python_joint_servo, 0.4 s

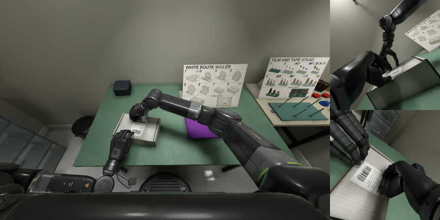R joints 59 5 -76 79 64 -57 -10, 422 154 91, 1 0 -100, 21 98 0, 30, tips 17 24 124, 21 68 125, 4 70 124, -12 71 122, -28 74 109. L joints 31 60 -107 127 -78 -82 116, 312 175 109, 80 -16 -57, -56 11 -82, 24, tips 16 -24 124, 21 -63 125, 4 -63 125, -13 -64 121, -27 -65 109. Torso joints 359. Base. Head 0 52. Camera 66 1 644, 62 0 -79, 0 -100 0
right.servo_j([1.038, 0.081, -1.331, 1.386, 1.109, -0.994, -0.172])
right.gripper.move(0.030)
right.move_thumb(0.017, 0.024, 0.124)
right.move_index(0.021, 0.068, 0.125)
right.move_middle(0.004, 0.070, 0.124)
right.move_ring(-0.012, 0.071, 0.122)
right.move_little(-0.028, 0.074, 0.109)
left.servo_j([0.545, 1.047, -1.866, 2.219, -1.367, -1.425, 2.018])
left.gripper.move(0.024)
left.move_thumb(0.016, -0.024, 0.124)
left.move_index(0.021, -0.063, 0.125)
left.move_middle(0.004, -0.063, 0.125)
left.move_ring(-0.013, -0.064, 0.121)
left.move_little(-0.027, -0.065, 0.109)
torso.move(0.359)
base.move(0.000, 0.000, 0.000)
head.move(-0.001, 0.900)

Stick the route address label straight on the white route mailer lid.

right.servo_j([1.021, 0.084, -1.339, 1.372, 1.106, -0.978, -0.187])
right.gripper.move(0.026)
right.move_thumb(0.015, 0.029, 0.123)
right.move_index(0.021, 0.068, 0.124)
right.move_middle(0.004, 0.070, 0.125)
left.servo_j([0.526, 1.072, -1.918, 2.255, -1.422, -1.469, 2.012])
left.gripper.move(0.018)
left.move_thumb(0.015, -0.030, 0.124)
left.move_little(-0.027, -0.066, 0.109)
head.move(0.001, 0.899)
